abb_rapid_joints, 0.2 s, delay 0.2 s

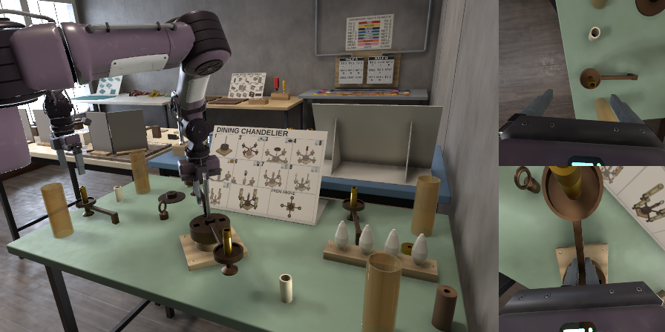R joints 95 26 -121 85 -61 7 -83, 522 -146 903, 1 1 -100, 80 -60 0, 11. L joints 110 67 -128 108 -69 1 -55, 427 352 953, 0 0 -100, -6 -100 0, 110. Torso joints 806. Base. Camera -135 -763 1308, 78 53 -33, 55 -84 -5
T_ROB_R: MoveAbsJ [95.1,26.0,-121.3,84.7,-60.6,6.7,-83.4], vmax, fine, tool0;
T_ROB_R: g_MoveTo 11.5;
T_ROB_L: MoveAbsJ [110.3,67.2,-128.5,107.7,-68.7,1.2,-55.4], vmax, fine, tool0;
T_ROB_L: g_MoveTo 110.0;
Set_torso [806.2];
Set_base [0.0,0.0,0.0];

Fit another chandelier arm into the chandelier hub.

T_ROB_R: MoveAbsJ [94.2,25.9,-121.6,84.3,-59.7,6.1,-83.6], vmax, fine, tool0;
T_ROB_R: g_MoveTo 0.5;
Set_base [-0.1,0.0,0.0];
